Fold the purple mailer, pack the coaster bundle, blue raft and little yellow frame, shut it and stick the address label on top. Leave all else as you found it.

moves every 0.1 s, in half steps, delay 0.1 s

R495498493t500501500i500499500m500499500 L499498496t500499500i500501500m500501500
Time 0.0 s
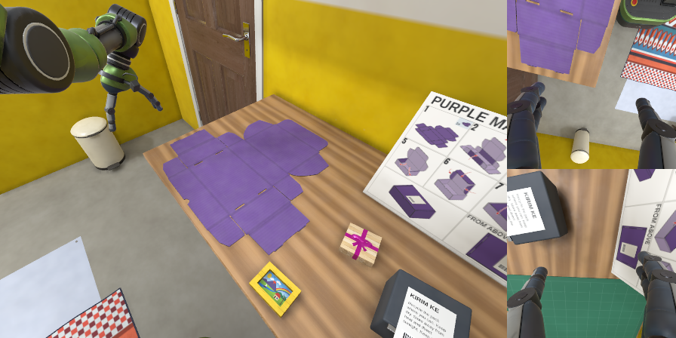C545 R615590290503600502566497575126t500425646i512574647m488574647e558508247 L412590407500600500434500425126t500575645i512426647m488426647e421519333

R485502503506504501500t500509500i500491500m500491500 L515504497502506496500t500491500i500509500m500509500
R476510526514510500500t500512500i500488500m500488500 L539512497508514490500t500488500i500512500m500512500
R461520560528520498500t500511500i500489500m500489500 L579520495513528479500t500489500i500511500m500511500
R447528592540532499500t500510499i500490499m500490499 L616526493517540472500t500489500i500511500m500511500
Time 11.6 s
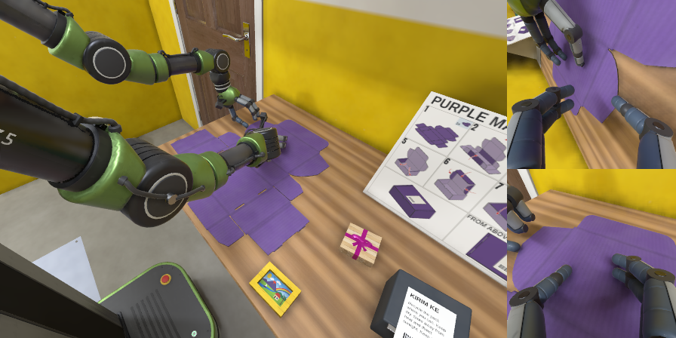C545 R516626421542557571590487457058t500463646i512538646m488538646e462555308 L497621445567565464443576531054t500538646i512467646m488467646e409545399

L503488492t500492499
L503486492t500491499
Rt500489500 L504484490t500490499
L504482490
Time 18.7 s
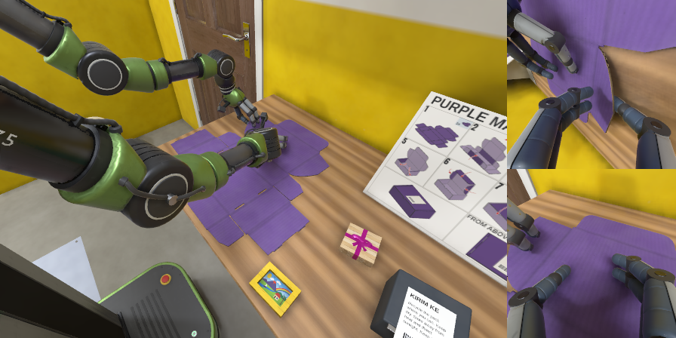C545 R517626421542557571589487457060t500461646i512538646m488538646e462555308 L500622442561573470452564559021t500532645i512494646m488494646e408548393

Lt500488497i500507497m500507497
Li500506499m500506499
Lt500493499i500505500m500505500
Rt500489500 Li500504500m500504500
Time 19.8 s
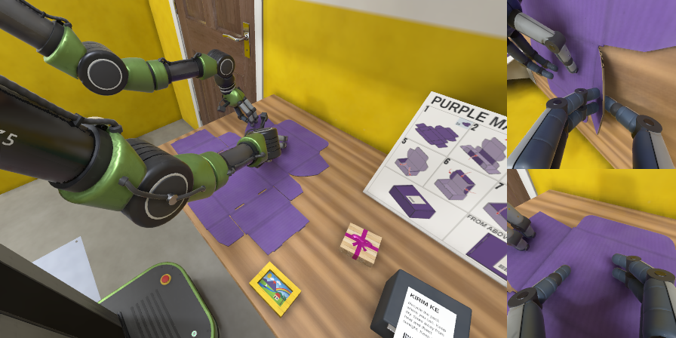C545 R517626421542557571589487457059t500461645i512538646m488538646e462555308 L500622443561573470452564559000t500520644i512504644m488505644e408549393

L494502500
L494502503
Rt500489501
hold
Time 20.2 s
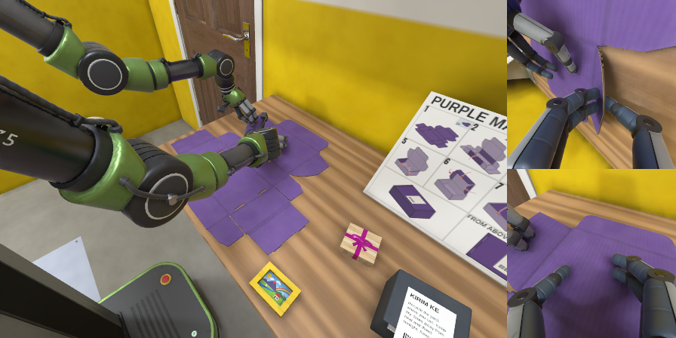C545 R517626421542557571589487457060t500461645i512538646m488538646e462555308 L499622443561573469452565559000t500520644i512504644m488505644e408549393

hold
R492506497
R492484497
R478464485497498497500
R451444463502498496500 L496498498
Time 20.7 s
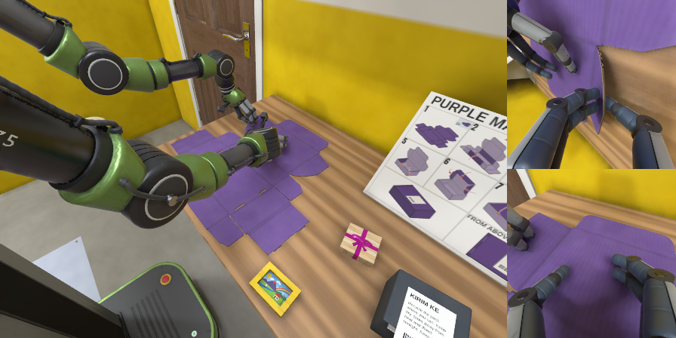C545 R516626421542557570589487457063t500458646i512538646m488538646e462556308 L499622443561573469452565559000t500520644i512504644m488505644e408549393

R427444434507496493500t500505499
R405464411512494492500t500509499
R398484398514490492500t500509499
R394496394516490491500 Li500507497m500504499
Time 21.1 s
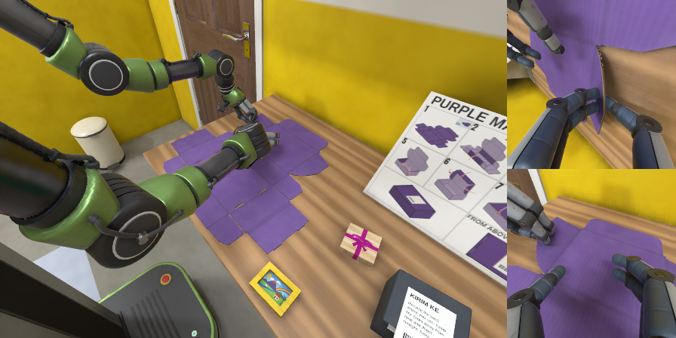C545 R507618414542555572590485459065t500455646i512538646m488538646e451562294 L499622444561573469452565559000t500520644i512504644m488505644e407549393

R394502394516490493500t500503500
R394502394514492492500
R395502393513494493500
R395502393513494493500
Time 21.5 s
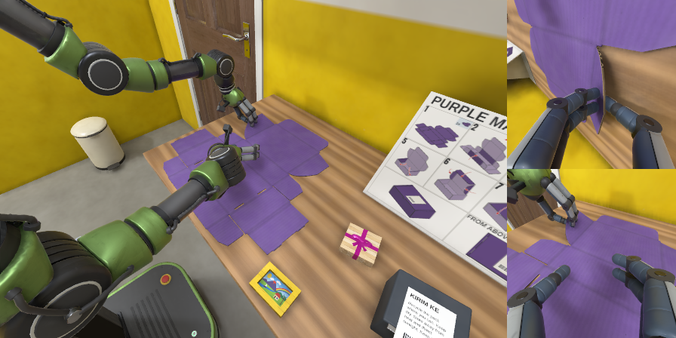C545 R490617397540547578591485462060t500461645i512538646m488538646e438566274 L499622443561573469452565559000t500521644i512504644m488505644e408549393

R398506396511494495500
R405512406510494496500
R421522423
R438534443
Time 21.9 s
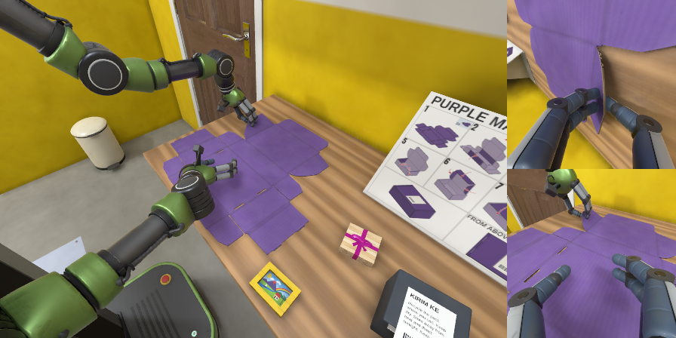C545 R474618380539541582592484464059t500461645i512538646m488538646e427564255 L499622443561573469452565559000t500521644i512504644m488505644e408549393

R459548462
R477562478
R488558490
R494540497
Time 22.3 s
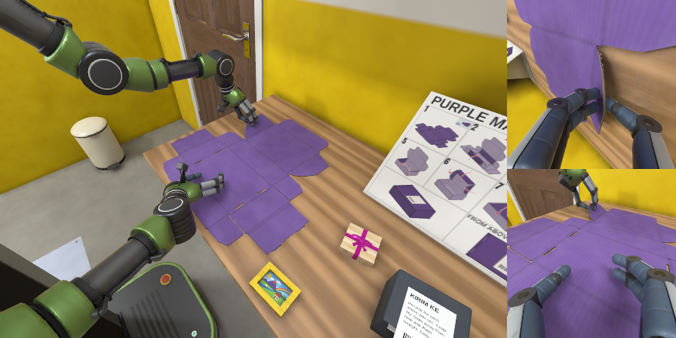C545 R466624373539540583592484465059t500461645i512538646m488538646e426562248 L499622443561573469452565559000t500521644i512504644m488505644e408549393

Li500508496
hold
Rt500497501
hold
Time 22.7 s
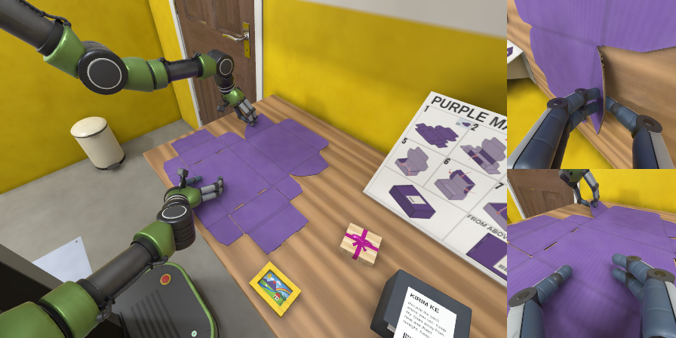C545 R466627373538538584592486465057t500463645i512538646m488538646e426562250 L499622443561573470452565559000t500521644i512504644m488505644e408548393

Rt500496501 L497496497501502499500
L490480496507506490500
Rt500495501 L483460491515514478500
L471440484521520467500
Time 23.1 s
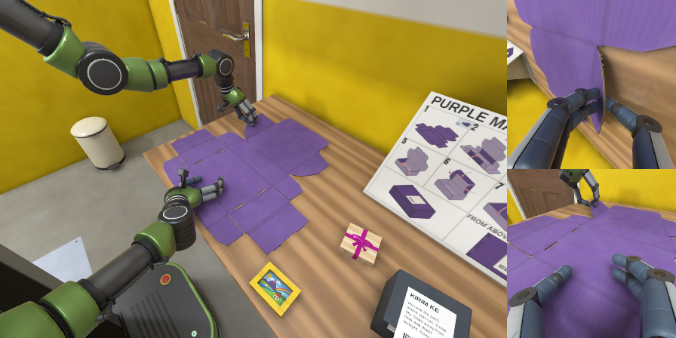C545 R466627373538538584593487465057t500463645i512538646m488538646e426563250 L499621443561573469453565560000t500521644i512504644m488505644e407549393

Rt500494501 L461428476527526458500
L450422468531534457500
Rt500494501 L440424460535542458500
L432430454542548463500
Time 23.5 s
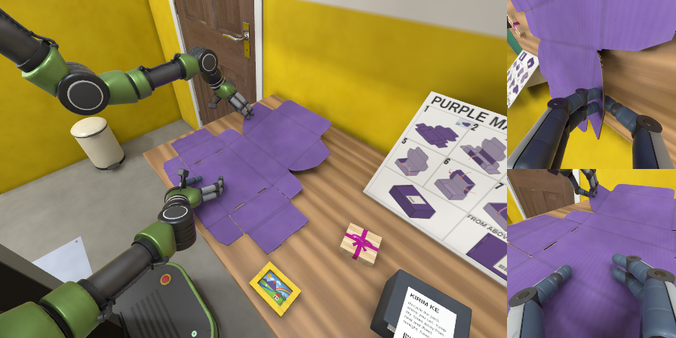C545 R466627373538538584593486465058t500463645i512538646m488537646e426563250 L495611440571563470475563574000t500521644i512504644m488505644e394558383

Rt500493501 L425438450549550467500
Rm500502500 L421450446555546470500
Rm500502501 L417462441559542472500
L415476437564534475500
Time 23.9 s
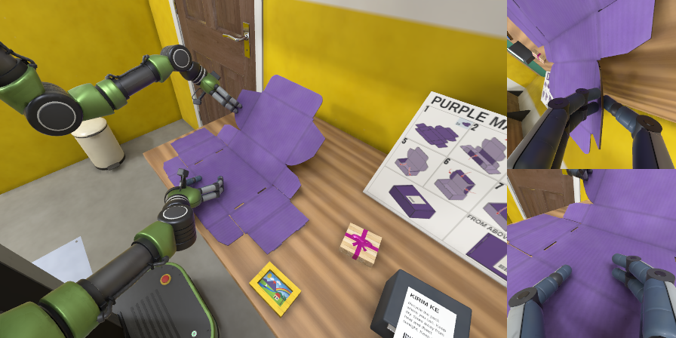C545 R466627373538538584593486465058t500462645i512538646m488537646e426563250 L484599432574557466508544590000t500521644i512505644m488505645e380564371

Rt500492501 L415486434568526476500
L415500431571516476500
L417510433570508478500
Rm500501500 L438512452550502483500
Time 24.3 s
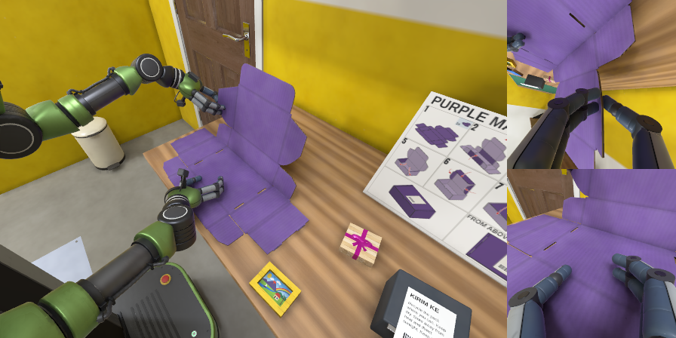C545 R466627373538538584593486465059t500462645i512538646m488538647e426563250 L471596422577558475527506596000t500521644i512504645m488505644e364566354

Rt500491501 L469508477524500491500
L519500517483500505500
L560496551447498517500t500491497i500509494
Rt500491501m500500499 L586498576424488525500
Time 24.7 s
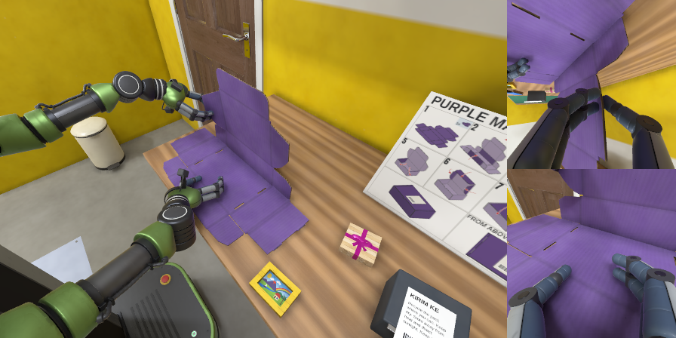C545 R466627373538538584592486464059t500462646i512538646m488539647e426563250 L465597417581557484528487595000t500521644i512504645m488506644e355564344

L594508582416476528500
Rt500490501m500499500 L594526579419464530500i500507496
L593542572424454533500
L589560565433444536500
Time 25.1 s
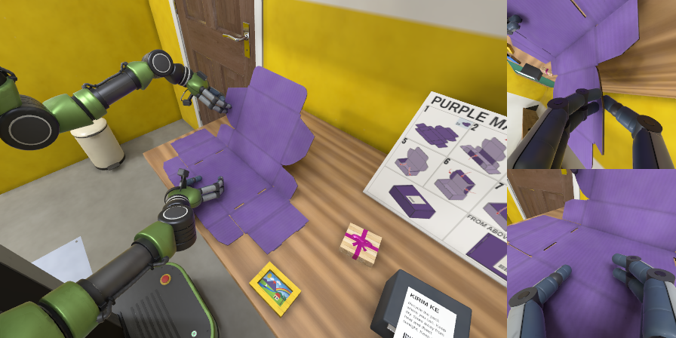C545 R466627373538538584593487465059t500462646i512538646m488538646e426563250 L479598429575557467517532593000t500521644i512506643m488505645e374565366

L581570556445442538500i500505498m500504497
Rt500490501 L556556538464456529500
Rt500489501 L531534518
hold
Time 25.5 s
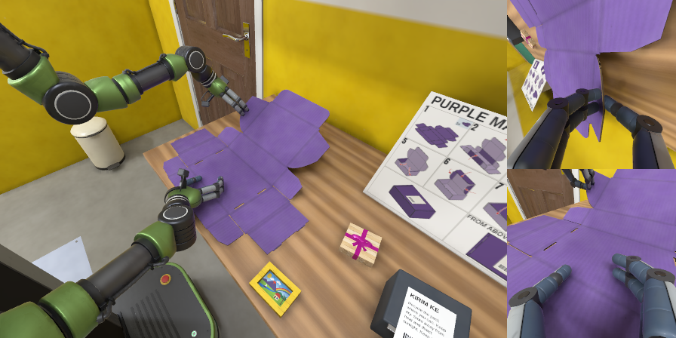C545 R466627373538538584593487465059t500462646i512538646m488538647e426563250 L492608439573560468482561577000t500521644i512506643m488506644e391560381

hold
Rt500489500
hold
Lt500495499i500503499m500502499
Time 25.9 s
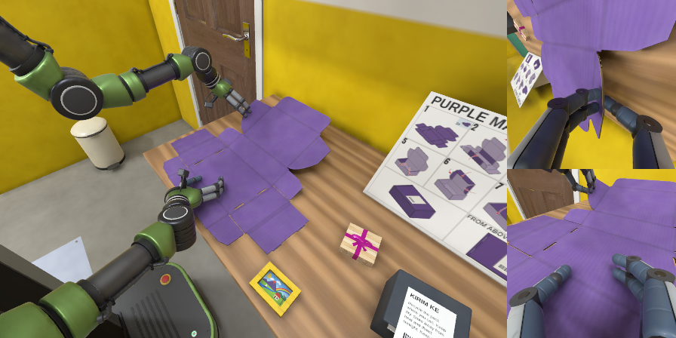C545 R466627373538538584592487464059t500462646i512538646m488538647e426563250 L494609440573562470477563574000t500521644i512506643m488506644e393559382

Lt500501500i500501500m500501500
Lt500501500i500498500m500498500
Lt500502500i500497500m500497500
Lt500503500i500495500m500495500
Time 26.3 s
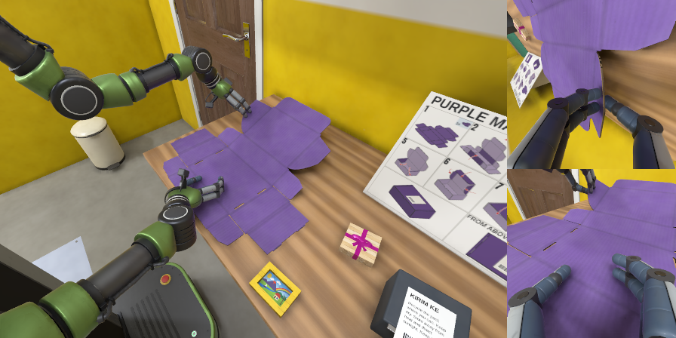C545 R466627373538538584592487464059t500461645i512538646m488538647e426563250 L494609440573562470477563574001t500524645i512505643m488506644e393559382

Rt500489500 L499502499500500500500t500508500i500486501m500486501
Lt500518501i500470503m500470503
L497502500t500524501i500465504m500464503
Lt500528501i500463503m500462502
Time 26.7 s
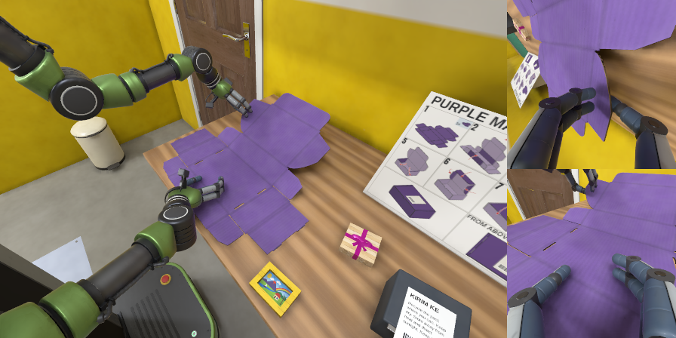C545 R466627373538538584592487464060t500461645i512538646m488538647e426563250 L494609440573562470477563574021t500531645i512493644m488493645e393559382

Rt500489501 Lt500528500i500465501m500464500
Lt500525500i500467499m500467499
Li500474499m500475499
Lt500510499
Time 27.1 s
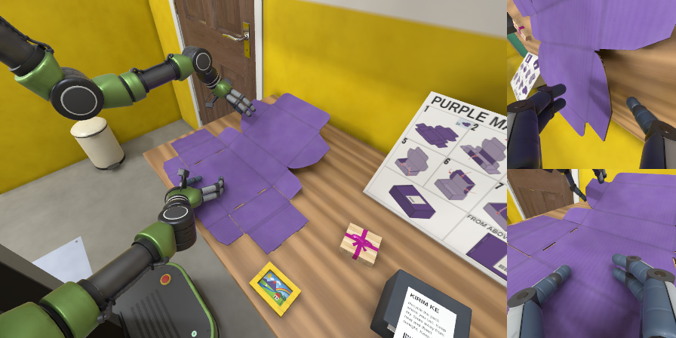C545 R466627373538538584592487464060t500461645i512538646m488538647e426563250 L494609440573562470477563574097t500564646i512450648m488450647e393559382

Lt500502499
Lt500498500
Lt500495500m500499500
Lt500494500
hold
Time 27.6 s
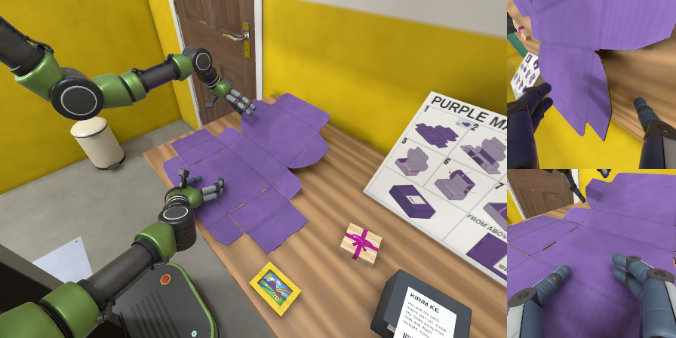C545 R466627373538538584592487464060t500461645i512538646m488538647e426563250 L494609440573562470477563574118t500570646i512435647m488435646e393559382

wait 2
L499502501494498497500
L503506503480494491500
L507508507468490486500
L508508509461488482500
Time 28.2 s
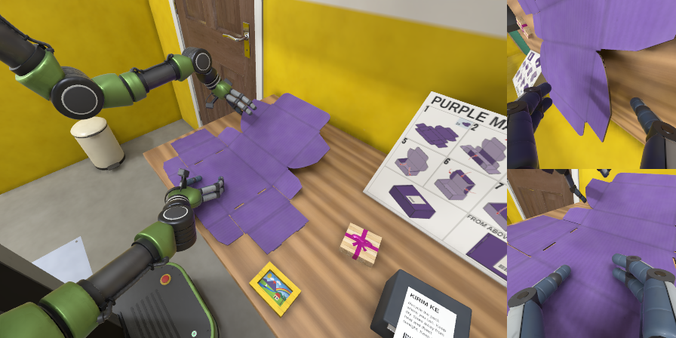C545 R466627373538538584592487464060t500461645i512538646m488538647e426563250 L494610440575558468477567571114t500566646i512435647m488435646e393559383

L508508512458486482500
L508508509458486482500
L508508509458486482500
L507508507458486482500
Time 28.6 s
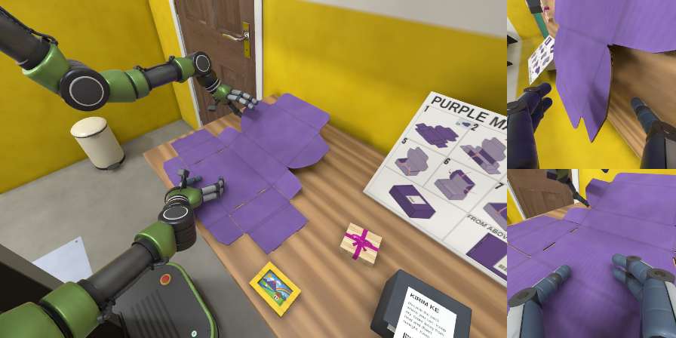C545 R466627373538538584592487464060t500461645i512538646m488538647e426563250 L497610441582542462480584551115t500566646i512435647m488435646e395556388

L507508507458486482500
L507508507458486482500
L506504506465488484500
hold
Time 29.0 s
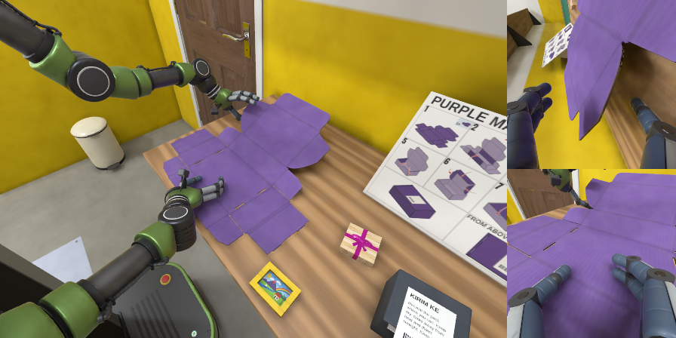C545 R466627373538538584592487464060t500461645i512538646m488538647e426563250 L498611442589525461486595529115t500566646i512435647m488435646e397553394

hold
hold
L497500497
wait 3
Rt500488501 L512500478500502497500
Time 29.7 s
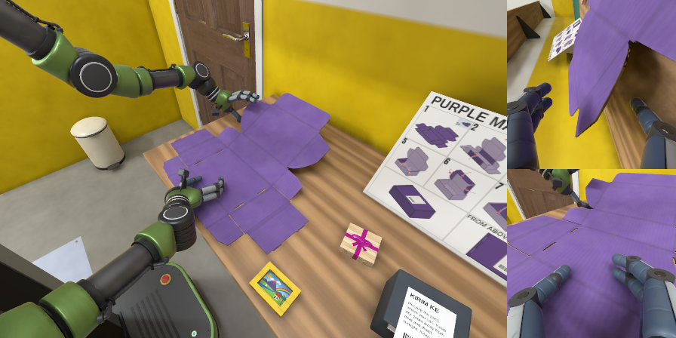C545 R466627373538538584592487464060t500461645i512538646m488538647e426563250 L499611443590519462489597522115t500566646i512435647m488435646e398552396

L525500460499504493500
L533494444497508489500
L530484444498510486500
Rt500488500 L518464455498512486500
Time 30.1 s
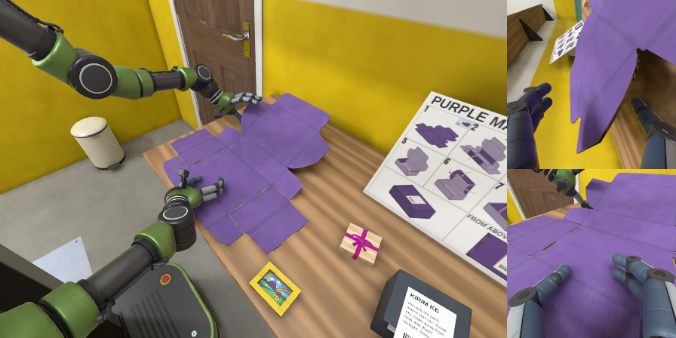C545 R466627373538538584592487464060t500461646i512538646m488538647e426563250 L502611438590516460492597522115t500566646i512435647m488435646e399552394

L505440468498514486500
L492412480496522490500
L483388485496532493500
L480376488494538500500
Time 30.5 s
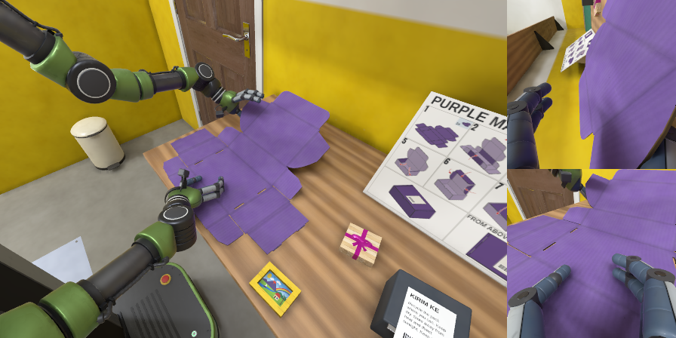C545 R466627373538538584592487464060t500461646i512538646m488538647e426563250 L504603432588509453501598521115t500566646i512435647m488435646e398554392

L476372487494540506500
L471374481491536511500
L460378472488532511500
L443392460488524508500
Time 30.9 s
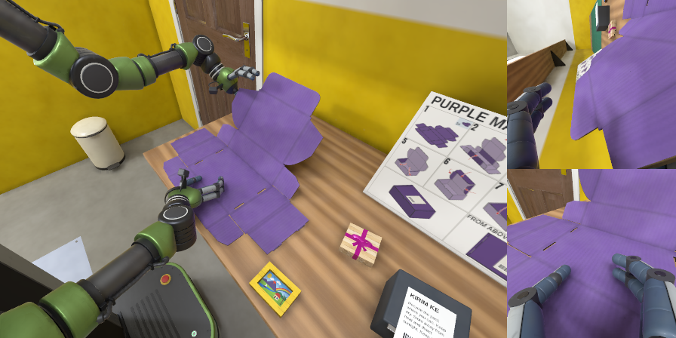C545 R466627373538538584592487464060t500461646i512538646m488538647e426563250 L501583429576509436503598517115t500567646i512435647m488435646e399552395

L426412449489518505500
L413442431493512504500
L407468420498508504500
L408492409504506507500
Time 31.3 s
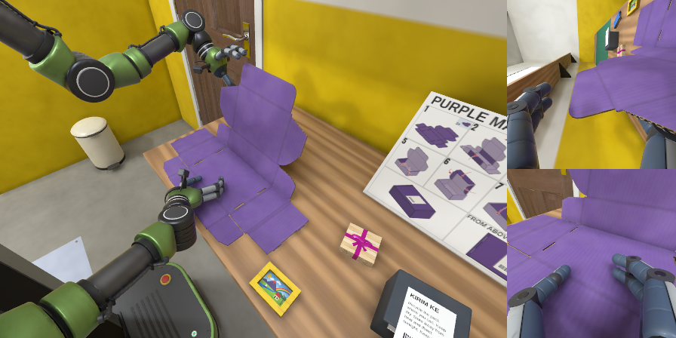C545 R466627373538538584592486464060t500461646i512538646m488538647e426563250 L491567422569508428500599512115t500567645i512435647m488435646e395554392

L415512404508504512500
Rm500500499 L432542411512502519500
L451572422513502526500
L480598444512502538500
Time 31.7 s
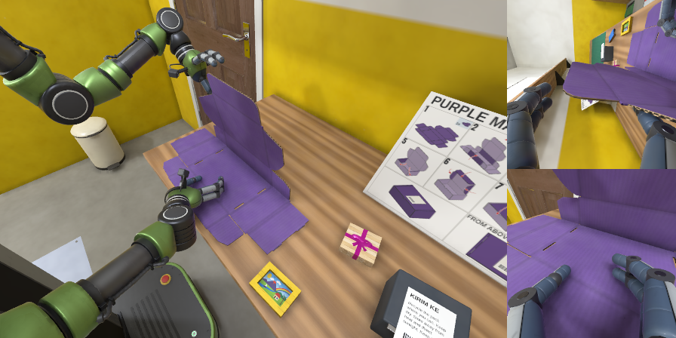C545 R466627373538538584592486464060t500461646i512538646m488538647e426563250 L477568407567516427494599516115t500567645i512435647m488435646e385562379

L505614465509502550500
L530620485507500557500
Rm500500501 L544620497507500557500
L545612501512498547500t500502499
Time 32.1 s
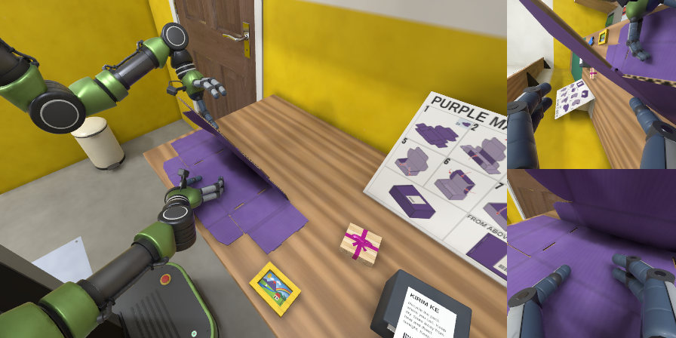C545 R466627373538538584592487464060t500461646i512538646m488538646e426563250 L476585400560535428471593522114t500565646i512435647m488435646e385562375

L540602501515496536500
L517580492521498519500t500503499
L499556484522500506500
L488532484t500504499
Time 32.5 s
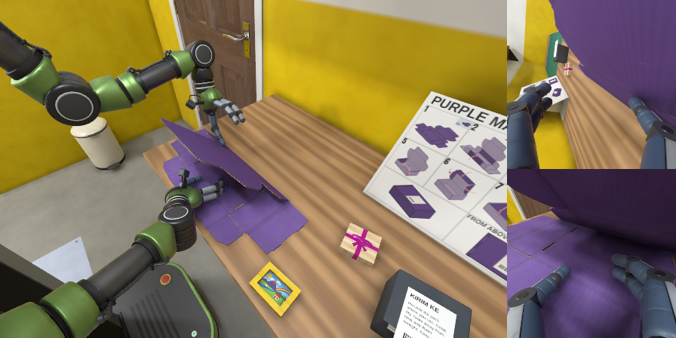C545 R466627373538538584593487464060t500460645i512538646m488538647e426563250 L483602400551553432451583528113t500565646i512435647m488435646e393560378

Lt500505499
Rt500489500 Lt500508498
Lt500510498
Lt500511498
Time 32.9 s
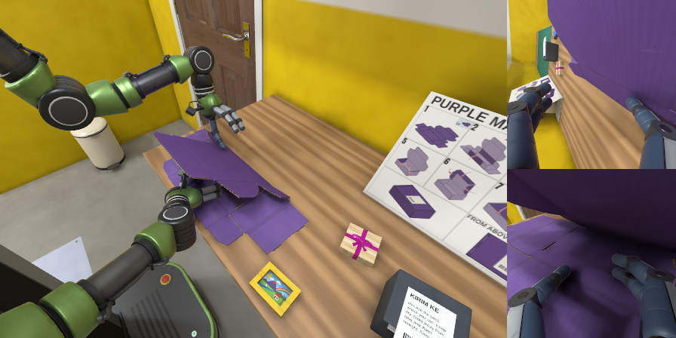C545 R466627373538538584592487464060t500461645i512538646m488538647e426563250 L482605398550558436452580535109t500561647i512435647m488435646e391561375

Lt500512497
Lt500513497
Lt500514496
Lt500515496
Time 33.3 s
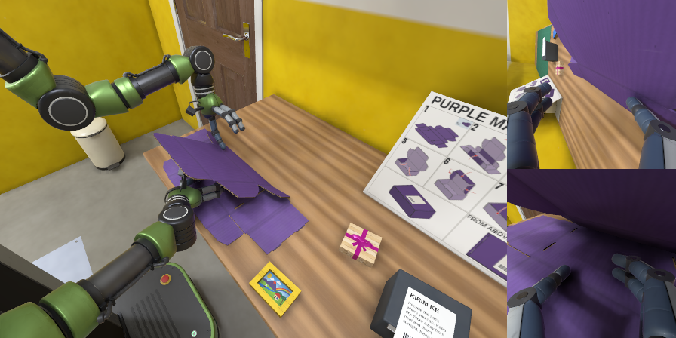C545 R466627373538538584592487464060t500461645i512538646m488538647e426563250 L482605398550559436451580535109t500561647i512435647m488435646e391561375

Lt500516495
Lt500516495
Lt500517494
Rt500490501 Lt500518494
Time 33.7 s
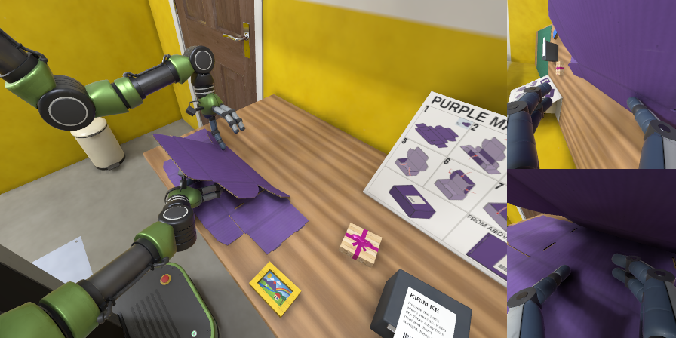C545 R466627373538538584592487464060t500460645i512538646m488538647e426563250 L482605398550558436451580535111t500562647i512435647m488435646e391561375

Lt500518493
Lt500518493
Lt500519493
Lt500519493
Lt500519493
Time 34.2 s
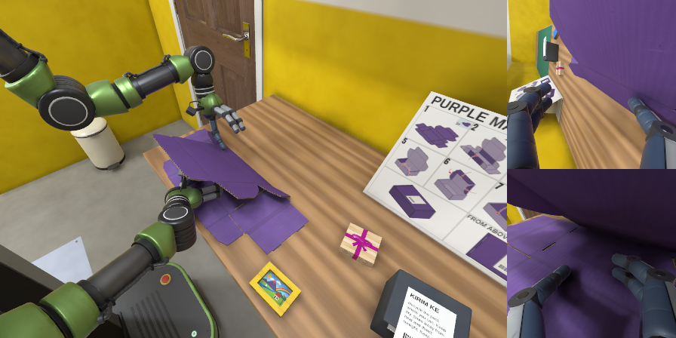C545 R466627373538538584592487464060t500460646i512538646m488538647e426563250 L482605398550558436452580535112t500564646i512435647m488435646e391561375

Lt500520493
hold
Lt500520493
Rt500491500
Lt500520492
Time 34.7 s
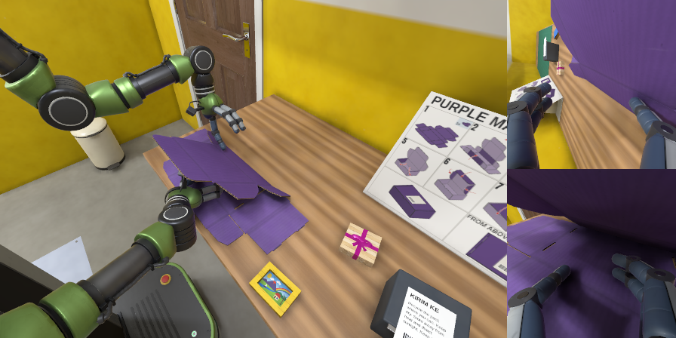C545 R466627373538538584592487464060t500460646i512538646m488538647e426563250 L482605398550558436452580535114t500566646i512435647m488435646e391561375

hold
hold
Lt500520492
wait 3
Lt500521492
hold
Rt500492501
hold
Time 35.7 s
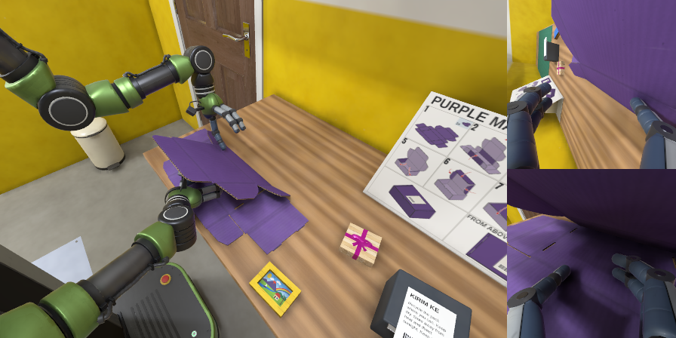C545 R466627373538538584592487464060t500461646i512538646m488538647e426563250 L482604398550558436452580535115t500567646i512435647m488435646e391561375

hold
Lt500520491
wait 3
L504504518483494508500t500506497i500504500m500505500
L515494539467490515500t500490500i500512500m500512500
L522488564454486521500t500488500m500512500
L523484580450488520500t500487501i500511500m500512500
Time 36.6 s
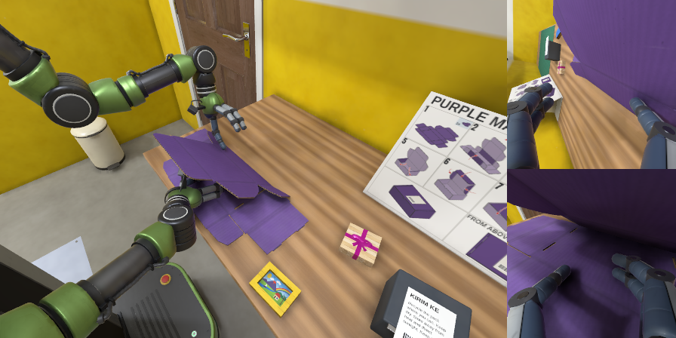C545 R466627373538538584592487464060t500461646i512538646m488538647e426563250 L483605400550555433449581529109t500565645i512439647m488439647e394559378

L516486587451490519500t500487500i500512500m500512500
L506486585459494514500t500488500i500512500m500512500
L488486583473496504500t500488500i500512500m500512500
L472486581489496491500t500488500i500512500m500512500
